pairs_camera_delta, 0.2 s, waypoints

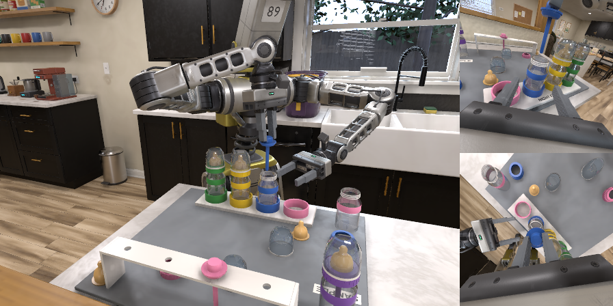R 98 -46 779, 10 97 22, -78 21 -58, 24. L 171 70 871, -81 36 -47, -57 -26 78, 68. Base. Camera 450, -2 -94 -33

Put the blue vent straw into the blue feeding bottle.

R: position x=+4 y=+1 z=+5 rotation rx=+0.2 ry=+0.0 rz=-0.2 grip=-5 | L: position x=+0 y=+0 z=+0 | base forward=+0 left=+0 turn_left=+0.0
